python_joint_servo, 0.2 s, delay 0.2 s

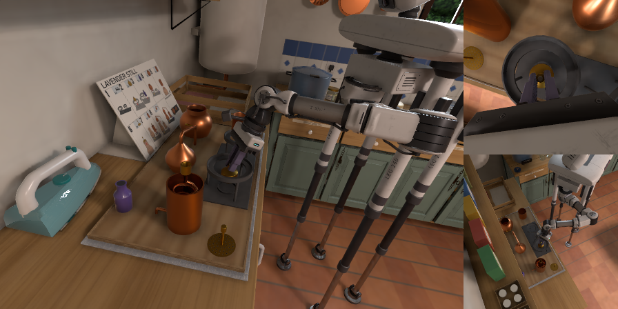R joints -68 104 86 125 95 73 -58, 711 26 102, 38 -2 -93, -5 -100 0, 15. Torso joints 669. Base. Camera 1006 590 524, -39 -76 -52, -91 39 11
arm.servo_j([-1.195, 1.820, 1.496, 2.184, 1.650, 1.269, -1.004])
arm.gripper.move(0.015)
torso.move(0.669)
base.move(0.000, 0.000, 0.000)

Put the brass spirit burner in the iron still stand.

arm.servo_j([-1.192, 1.807, 1.524, 2.189, 1.679, 1.255, -1.015])
arm.gripper.move(0.000)
